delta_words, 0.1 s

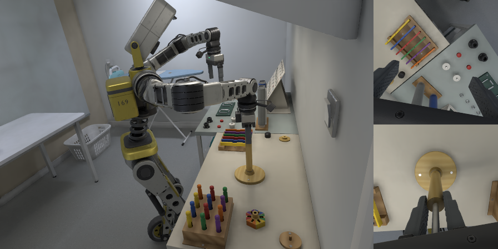R 180 453 824, 0 100 0, -17 0 -99, 24. L 110 290 1195, 0 100 0, -30 0 95, 110. Base. Camera 628, -5 40 91, 99 13 0

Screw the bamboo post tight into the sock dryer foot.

R right 1 away 1 cw 28 close 24 L right 0 B500500500
